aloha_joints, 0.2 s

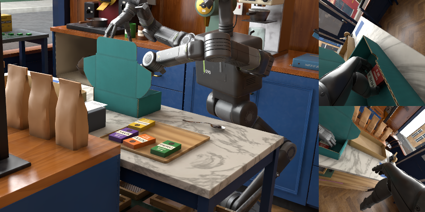R joints 43 93 10 121 96 -95 31, 363 -399 223, 0 0 -100, 100 0 0, 96, tips 15 -12 123, 21 106 124, 4 106 125, -13 107 122, -28 104 102. L joints 118 14 -114 98 79 -36 18, 518 -77 20, 27 9 -96, -32 95 0, 51, tips 15 -13 124, 21 -79 125, 4 -79 125, -13 -76 122, -27 -75 109. Torso joints 189. Base. Camera 1504 1506 603, -56 -77 -30, -81 58 5
[2.064, 0.245, -1.988, 1.705, 1.379, -0.623, 0.313, 0.53, 0.015, -0.013, 0.124, 0.021, -0.079, 0.125, 0.004, -0.079, 0.125, -0.013, -0.076, 0.122, -0.027, -0.075, 0.109, 0.753, 1.614, 0.167, 2.105, 1.671, -1.653, 0.543, 1.00, 0.015, -0.012, 0.123, 0.021, 0.106, 0.124, 0.004, 0.106, 0.125, -0.013, 0.107, 0.122, -0.028, 0.104, 0.102, 0.189, 0.000, 0.000, 0.000]

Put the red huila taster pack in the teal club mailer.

[2.062, 0.245, -1.989, 1.698, 1.390, -0.626, 0.300, 0.53, 0.015, -0.012, 0.124, 0.021, -0.080, 0.125, 0.004, -0.080, 0.125, -0.013, -0.077, 0.122, -0.027, -0.076, 0.109, 0.752, 1.616, 0.167, 2.105, 1.672, -1.652, 0.543, 1.00, 0.015, -0.012, 0.123, 0.021, 0.106, 0.124, 0.004, 0.106, 0.125, -0.013, 0.107, 0.122, -0.028, 0.104, 0.102, 0.189, 0.000, 0.000, 0.000]
